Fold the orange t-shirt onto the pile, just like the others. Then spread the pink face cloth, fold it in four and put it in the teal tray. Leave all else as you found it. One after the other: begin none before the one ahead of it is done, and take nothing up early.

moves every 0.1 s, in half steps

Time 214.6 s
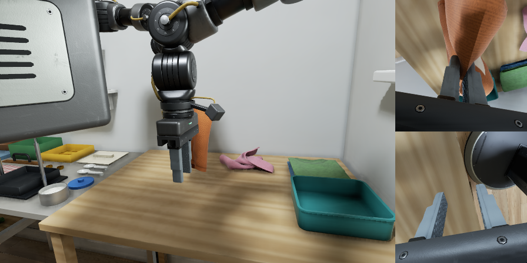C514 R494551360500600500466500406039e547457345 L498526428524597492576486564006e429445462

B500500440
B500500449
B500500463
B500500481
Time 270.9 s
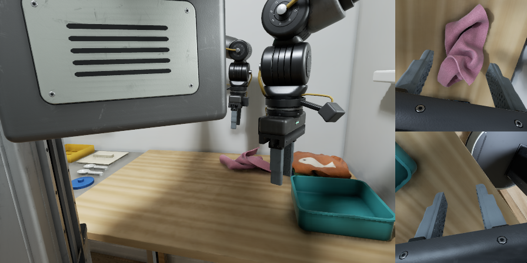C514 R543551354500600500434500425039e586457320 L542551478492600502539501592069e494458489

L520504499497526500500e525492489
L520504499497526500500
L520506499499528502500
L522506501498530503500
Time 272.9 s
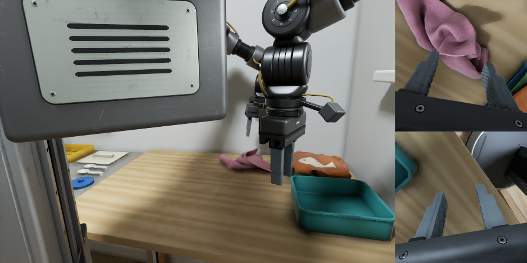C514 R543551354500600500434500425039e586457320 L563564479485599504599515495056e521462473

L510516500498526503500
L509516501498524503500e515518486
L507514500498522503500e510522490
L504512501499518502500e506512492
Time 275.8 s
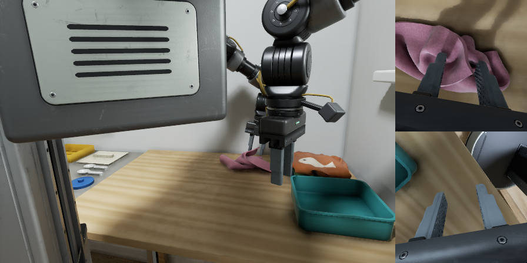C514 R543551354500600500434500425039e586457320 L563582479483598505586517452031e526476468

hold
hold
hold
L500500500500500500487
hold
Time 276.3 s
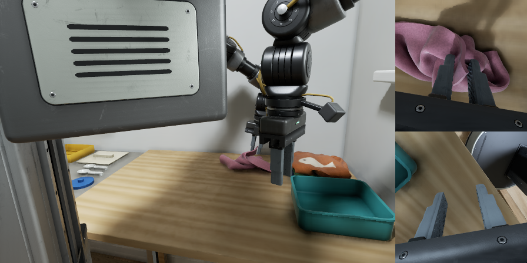C514 R543551354500600500434500425039e586457320 L563581480483598505586517452012e526476468

L500500500500500500497
L500500500500500500494
L498500499500500500495
hold
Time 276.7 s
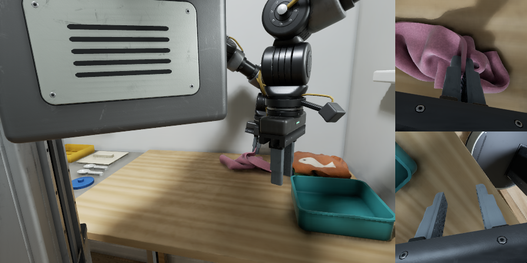C514 R543551354500600500434500425039e586457320 L563582480483598505586517452003e526476468

hold
hold
L500500500500500500490
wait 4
L501498498
hold
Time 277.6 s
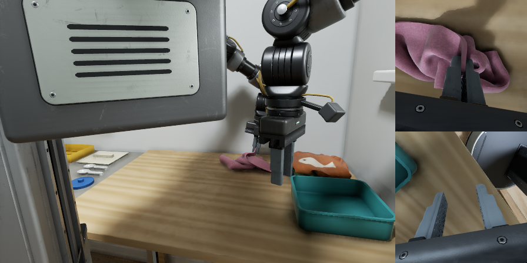C514 R543551354500600500434500425039e586457320 L563581479483599505586517452003e525476468

hold
L500500500
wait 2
R500496500 L500496500
R500484500e500484500 L500484500e497490500
R500470500e500468500 L500468500e497474500
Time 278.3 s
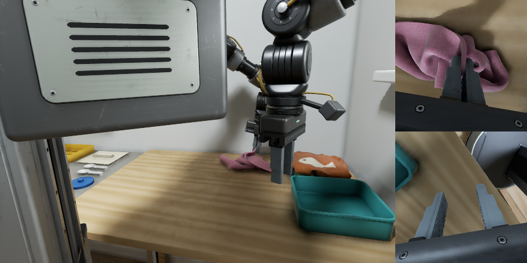C514 R543549354500600500434500425039e586455319 L563580480483598505586517452003e525475469

R498456499e500458500 L498456499e499458502
R498448499e501450498 L498448499e498452503
R501450498e501450498 L500448500e499452502
R501456498e500456500 L500454500e500456500
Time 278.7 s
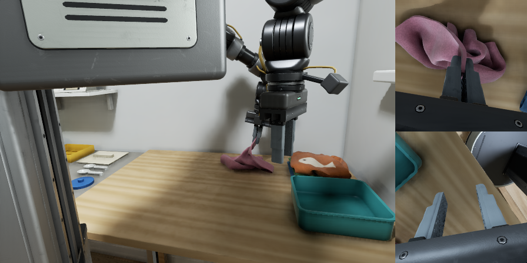C514 R543539354500600500434500425039e586445319 L563569480484599505586517452003e525465469

R500456500e500456500 L500456500e501456498
R500456500e500456500 L500458500e501456498
R500456500e500456500 L501456498e501456498
R498464499e499464502 L498462499e501462498
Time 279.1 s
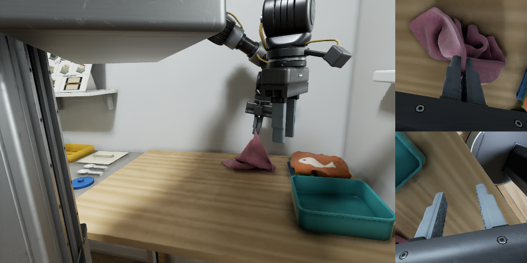C514 R543529354500600500434500425039e586435319 L563560480483598505586517452003e525455469

R498476499e500474503 L498476499e502472497
L500492500
hold
hold
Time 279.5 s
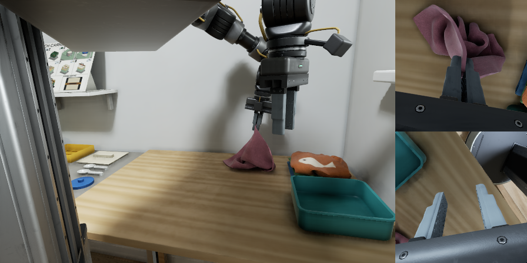C514 R543526354500600500434500425039e586432320 L563557479483598505586517452003e525452468

hold
hold
L492488497501494498500
L489478495500488497500
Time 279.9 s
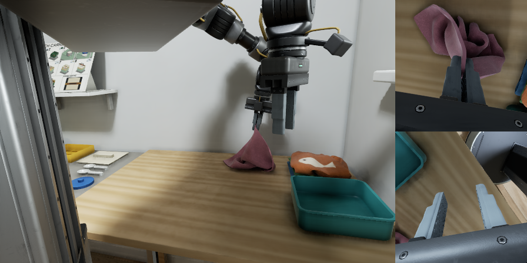C514 R543526354500600500434500425039e586432320 L562556479484599505587517453003e524451469

L486472495501486496500
L483472496501484496500
L482470494499482494500
L482470494499482494500
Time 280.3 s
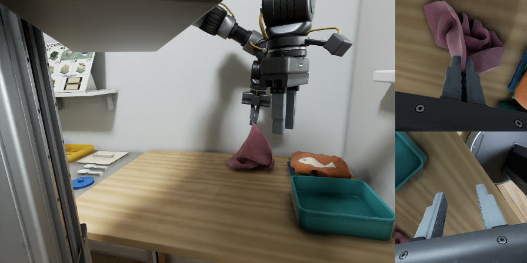C514 R543526354500600500434500425039e586432320 L559550478487599504592513464003e518446476

L479468492501480496500
L479466492501478496500
L476466493499478494500
L473468493499478494500
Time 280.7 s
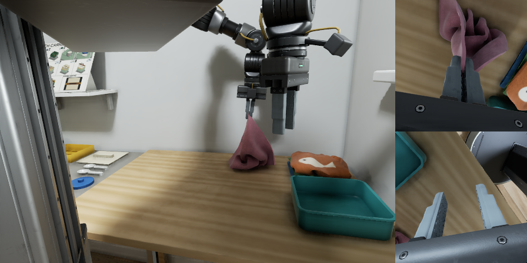C514 R543526354500600500434500425039e586432320 L554543477491600502597509479003e509442482

L473468493501478496500
L471470492501476496500
L470470494499476494500
L469470492497476493500
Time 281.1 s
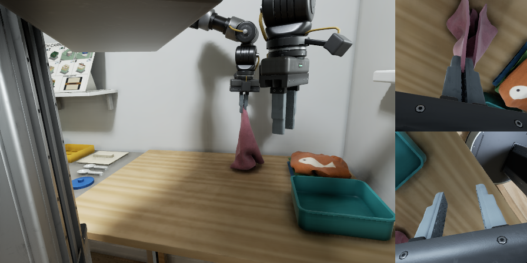C514 R543526354500600500434500425039e586432320 L548536475495600501600505497003e499439487

L467472491497474493500
L465472490496474495500
L463474491496476495500
L464474492496476495500
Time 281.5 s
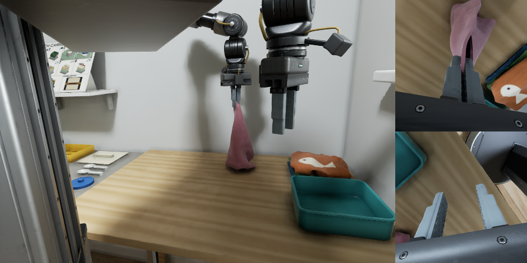C514 R543526354500600500434500425039e586432320 L540530473500600499599500516003e487437491

L464474492496474495500
L463474491496474495500
L463476491496476495500
L461478492496478495500
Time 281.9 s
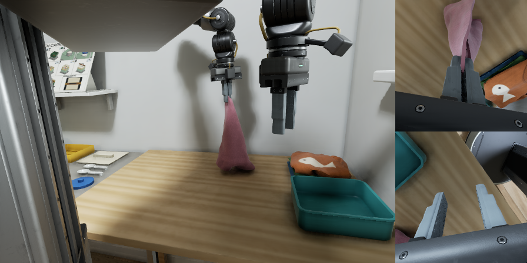C514 R543526354500600500434500425039e586432320 L532524472505600497594497534003e475436494

L463480493495478494500
L464482492496476495500
L464482492496478495500
L464484492496480495500
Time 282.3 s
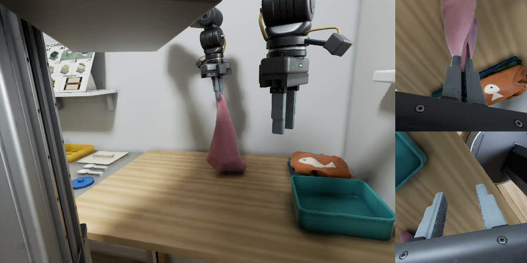C514 R543526354500600500434500425039e586432320 L524520470510599495587494550003e463436495

L466486493498480496500
L467486494498480496500
L469488495498482496500
L470490494498484496500
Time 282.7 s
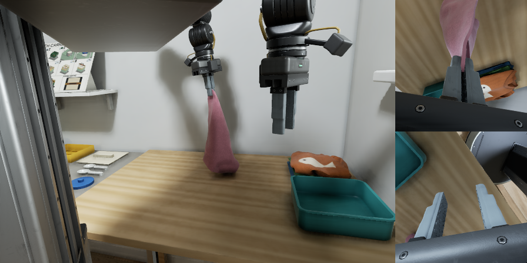C514 R543526354500600500434500425039e586432320 L517517469514599495578492562003e452437495

L473492493497486498500
L476494495497488498500
L485496497498492499500
hold
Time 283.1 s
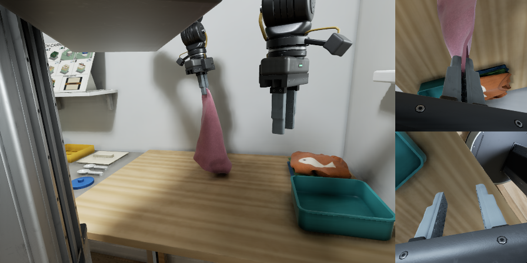C514 R543526354500600500434500425039e586432320 L512516468516598495572492568003e446438494

hold
hold
hold
L500500500
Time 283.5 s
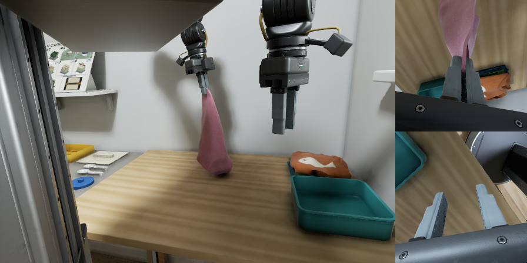C514 R543526354500600500434500425039e586432320 L512516468516599495572492569003e446438494

L503500500 B500500501
R500500500 B500500502
R500500503 B500500504
R500500503500498500500 L503498500 B500500505
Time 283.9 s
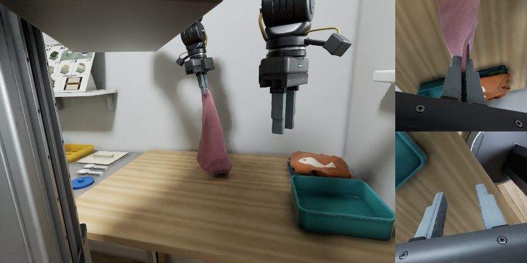C514 R543526354500600500434500425039e586432320 L512516468516599495572492569003e445438494

R498500503 L504498498 B500500506
L508500496501502498500 B500500506
R499498502 L511500495 B500500507
L513498495500502500500 B500500508
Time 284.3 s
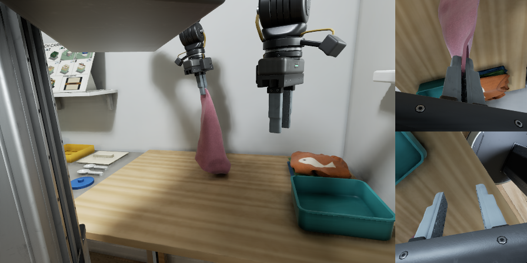C514 R542526357500600500436500423039e586432323 L511516468517598495571491569003e444438494

R502500501 L513498495498502499500 B500500509
R499500502500498500500 L515500493498502499500 B500500510
R498500503 L516500494500504500500 B500500511
L518500496e522488503 B500500512
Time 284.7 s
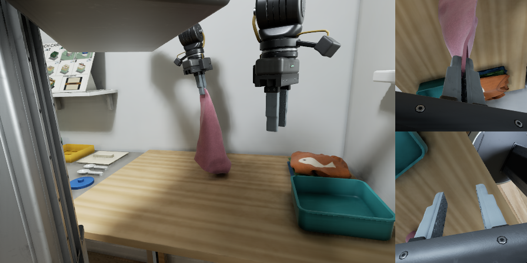C514 R541526359500600500439500421039e586432327 L510516469517598495571491570003e443437494

R499500502 L520498492500504500500 B500500513
L523498492500504500500 B500500514
R500500500500498500500 L524500490500504500500 B500500514
R499500502 L526500491500506500500 B500500515
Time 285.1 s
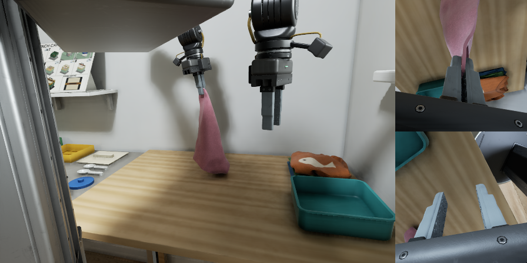C514 R540526363500600500443500418039e586432333 L509516469517598495571492570003e443435493

R499500502 L527498490500506500500 B500500516
R499500502 L527498490500504500500 B500500517
R499500502 L530500489501506498500 B500500518
L533500489501506498500 B500500518
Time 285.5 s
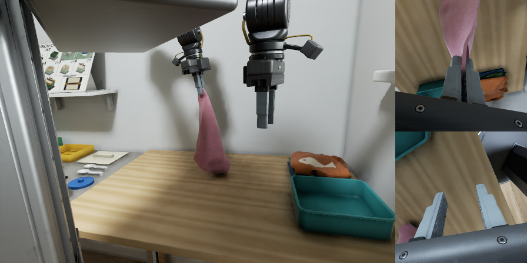C514 R538526367500600500448500415039e586432339 L508516469517598495570491570003e442434493

L533498489500506500500 B500500518
R500500500500498500500 L535498488500506500500 B500500519
R499500502 L536500487500508500500 B500500521
L536500487498508499500 B500500521
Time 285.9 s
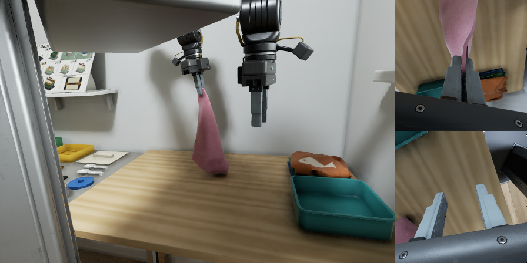C514 R536526372500600500453500411039e585432347 L508516469517599496570491571003e441433492

R499500502 L536500487498508499500 B500500521
L538500488500508500500 B500500521
L541498487500508500500 B500500523
R500500500 L540498485500508500500 B500500523
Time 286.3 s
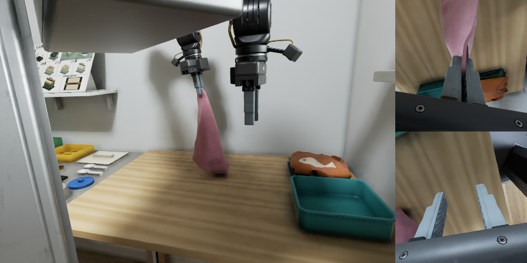C514 R533526377500600500460500409039e583432355 L507516470517598495570492571003e440432491

L540500485501508498500 B500500523
L543500484501508498500 B500500523
L545498485500508500500 B500500523
L545498485500508500500e551490497 B500500524
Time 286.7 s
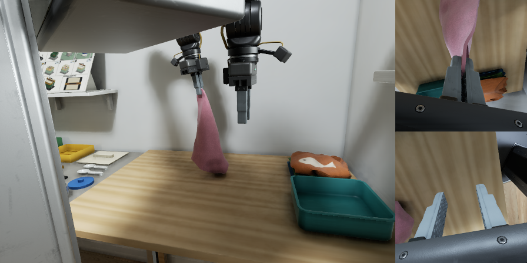C514 R530526382500600500466500406039e581432363 L507516470517598495570491571003e439432489

R500500500500498500500 L545500485500508500500 B500500524
L545500485500510500500 B500500524
L546498484500510500500 B500500525
R499498502 L546498484501508498500 B500500525
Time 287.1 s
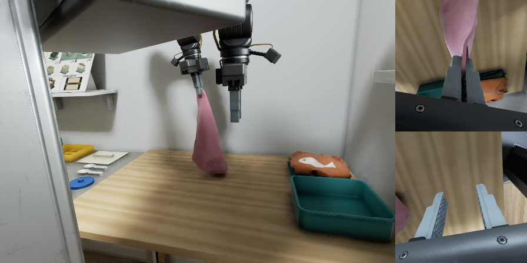C514 R526526387500600500474500403039e579432372 L507516470517599495570492571003e439431487

L546500484501508498500 B500500525
R498500499 L546500484500510500500 B500500525
L546500484500510500500 B500500525
L548498485500510500500 B500500525
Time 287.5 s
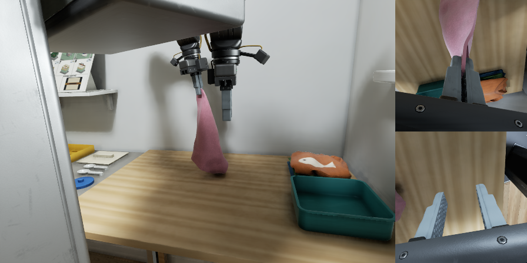C514 R521526391500600500482500402039e575432381 L507516470517598496570491571003e438431484

L548498485500510500500 B500500524
L549500483498508499500e546494494 B500500524
L547500482500508497500 B500500524
L545498485501510498500 B500500525
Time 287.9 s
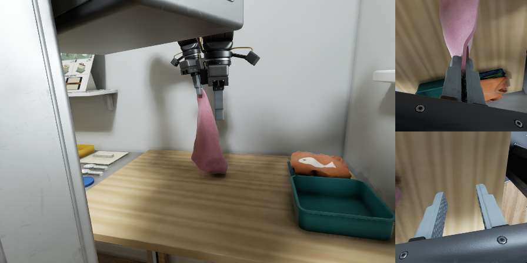C514 R517526395500600500489500401039e571432389 L507516470517598495570491571003e437430481

L545498485500510500500 B500500524
L545500485500508500500 B500500523
R503500500 L546500484500508500500 B500500523
L546500484500508500500 B500500524
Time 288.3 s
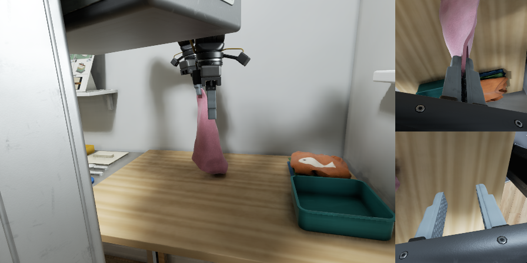C514 R512526399500600500497500400039e567432397 L507516469517598495570492571003e437430477

L545498485500510500500 B500500523
L544498487501510498500 B500500522
L543498484501508498500 B500500521
R501500498500502500500 L543500484500508500500 B500500521
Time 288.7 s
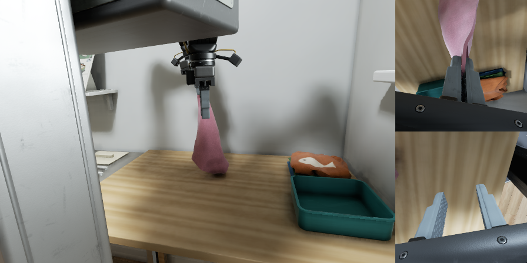C514 R507526402500600500503500400039e562432404 L508516469517598495570491571003e437431473

L542500486500508500500 B500500521
L539500486500508500500 B500500521
R501500498 L539500486500508500500e540490489 B500500520
L536500487500508500500e540492489 B500500519
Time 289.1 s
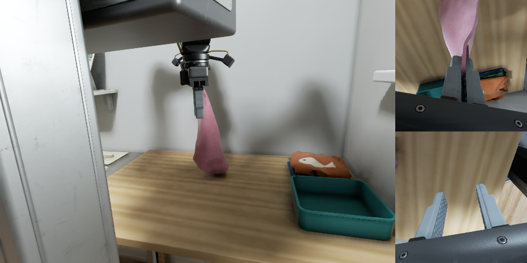C514 R503526404500600500509500400039e558432410 L508516469517598495570492571003e438430469

R501500498 L538498488501506498500 B500500518
R501500498 L536498487500506500500 B500500518
R501500498 L535498488500506500500 B500500517
R501498498 L535500488500506500500 B500500516
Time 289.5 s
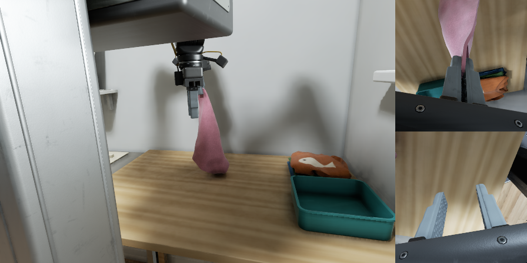C514 R500526406500600500514500401039e554432415 L508516469517598495570492571003e439430466

R503498500500502500500 L533500489500506500500 B500500515
R503500500 L530500489501506498500 B500500514
R502500497 L530500489501506498500 B500500514
L528500488500506500500 B500500513
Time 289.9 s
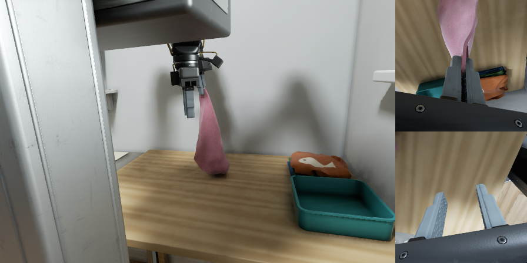C514 R497526407500600500518500402039e550432418 L510516469517598495571491570003e440430463

L524498490500506500500 B500500512
R503500500 L525498493500504500500 B500500511
R503500500500502500500 L525500493500504500500 B500500510
R503500500 L523500492500504500500 B500500509
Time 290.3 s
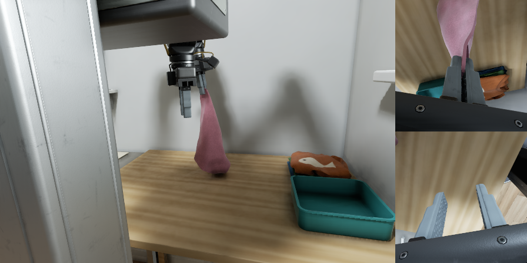C514 R494526408500600500521500402039e548432421 L510516469517598495571491570003e441430460

L519500491500504500500 B500500509
R501500498 L516500494 B500500508
R501500498 L515500496500502500500 B500500506
R504500498500502500500 L515500493500504500500 B500500505
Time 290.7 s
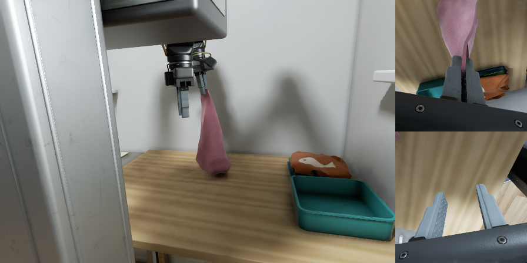C514 R493526409500600500523500403039e546432423 L511516468517598495572492569003e442431458

L513498495 B500500505
L511498495 B500500504
R501500498 L508500496500502500500
R501500498 L507500497 B500500501
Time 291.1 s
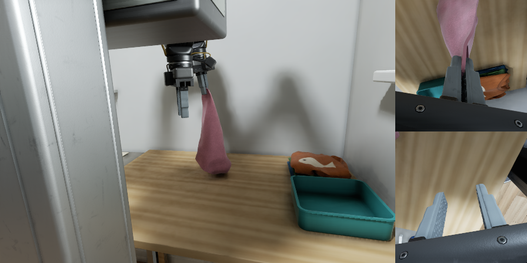C514 R493526409500600500523500403039e545432424 L512516468516598495572492569003e443431456

R504500498500502500500 L507500497
hold
L504500498
hold
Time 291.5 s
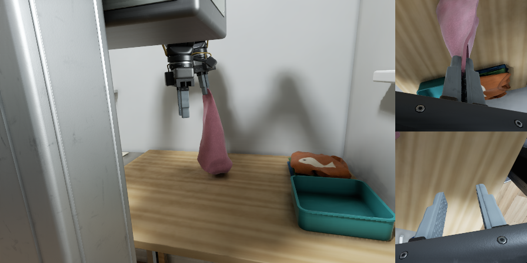C514 R493526409500600500522500403039e546432424 L513516468516598495572492569003e444431456

L500498500
hold
hold
hold
hold
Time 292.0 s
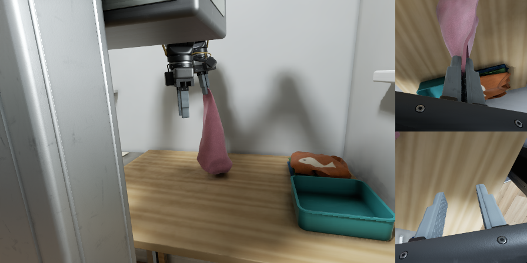C514 R493526409500600500522500403039e546432424 L513516468516598495572492569003e444431456

hold
hold
R499502502500502503500 L488492499502506501500
R499506504501504508500 L477486498502512501500
R499506504502506511500 L471482499502516501500
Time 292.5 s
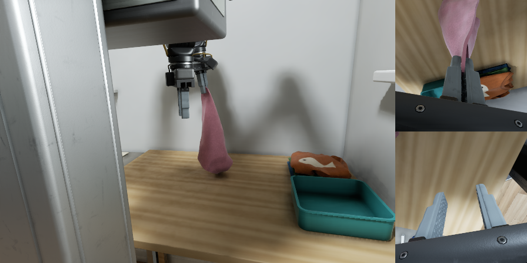C514 R493527409497600500521501402039e548433424 L510514468516599495575491565003e442429457

R499506504501508508500 L471482499502516501500
R500508507503508510500 L470482498503518502500
R499510509502508511503 L465480497503520502500
R497508508501506513500 L464478499503520502500
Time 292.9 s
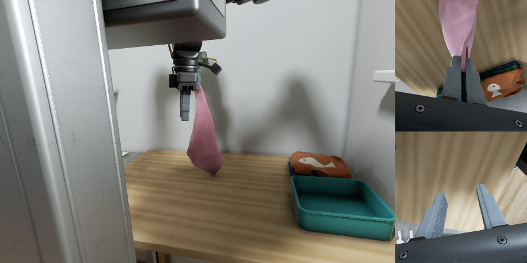C514 R493529411490599502515503401039e555437423 L503510467514599495584491554003e436425458

R499508509502506514500 L463478496502522504500
R499510509502508514500 L462478495502524504500
R500510510502510514500 L462478495503524502500
R499510509502510514500 L459478495503524502500
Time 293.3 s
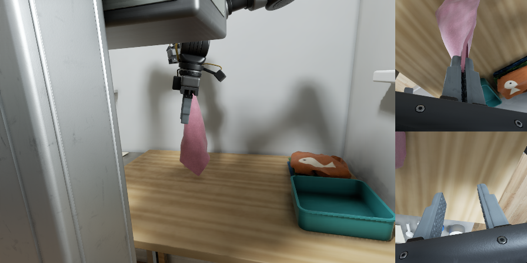C514 R493531413480598504508506401042e563442420 L495505467511599495592492539003e429420459

R499510512502510514500 L458480497503524502500
R499512512502510514500 L456480496503526502500
R501512513504510515503 L456480493503526502500
R500512514503510517500 L456482493504528505500
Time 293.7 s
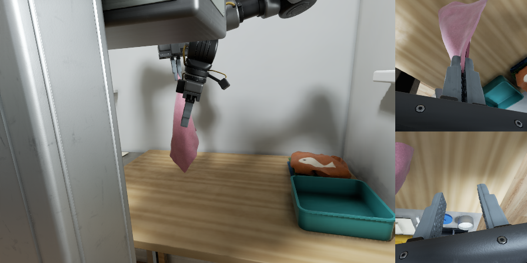C514 R493533416470595508500508400042e572449416 L486501466509600496598492520003e421415460

R500510514503510517500 L456482493504528505500e469470495
R500512514503510517500 L456484493503528502500
R498512516503510517500 L454484492503528502500
R496512517502508518500 L454486492503528502500
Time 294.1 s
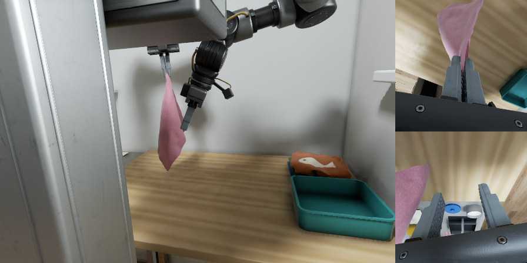C514 R492536419459590513491510401045e581456410 L476497464506600498600494499003e413409459

R494512515502506518500 L455488490500528503500
R493512517502506518500 L456490489500528503500
R492510519501506520503 L458490490502528501500
R489512519499506519500 L458490490502528501500
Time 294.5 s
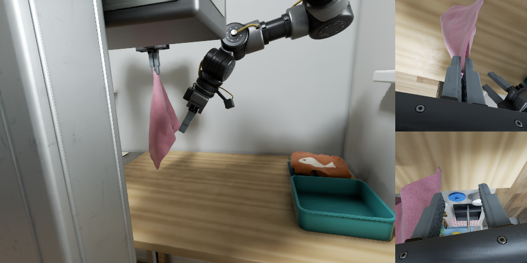C514 R491538423447583515485508401048e587465403 L466495462504600499597496478003e405406458

R486510520500506517500 L459490488500526503500
R485510521502506518500 L459490488500526503500
R485512521500506517500e504526483 L459490488502526501500
R485510521501506516500 L462492488502524501500
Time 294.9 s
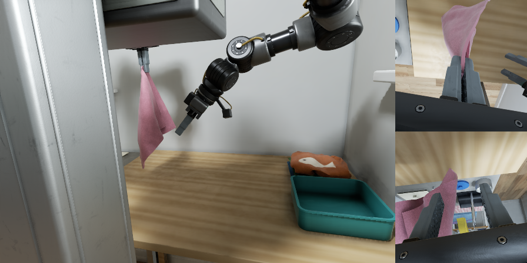C514 R488541428437576517480506402048e589471399 L457493460503600499591497459003e397404456

R482508522501506516500 L464492489500524503500
R482510522501506516500 L465494487499524502500
R483510520501504516500 L466496488499522502500e473488490
R483510520500504514500 L468496490502520501500
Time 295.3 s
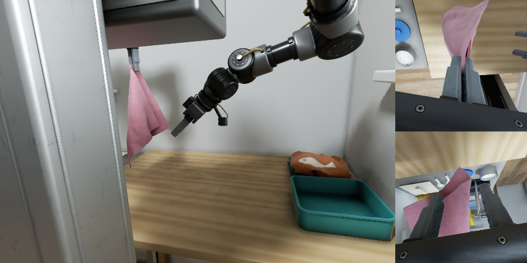C514 R484543433430568520476504403048e588478396 L449492457501600499582498443003e390402455

R484508518500506514500 L471494489502520501500
R484506518501506513500 L472496488500520503500
R487508518502504511500 L474498489499518502500
R487506518500504510500 L477500491500518500500
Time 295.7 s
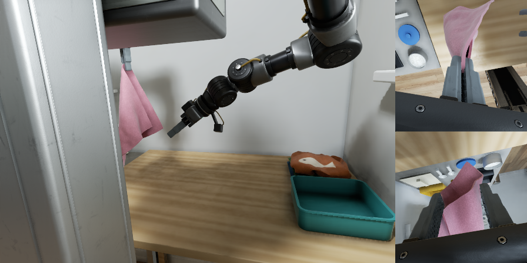C514 R480545437424561523472501404048e587483394 L443491455500600499573499432003e385401453

R487506515500504510500 L479500492502516501500
R491504509 L486498495
R499502502
L501500498500502500500
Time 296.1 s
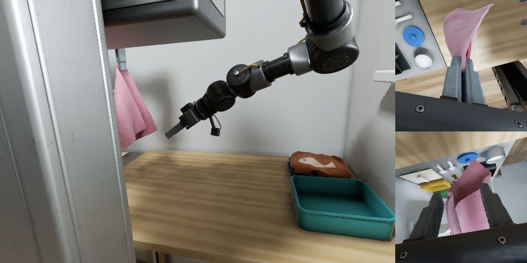C514 R479546439422557524470500404048e585485393 L440491454500600500568500427003e382401452

hold
hold
hold
hold
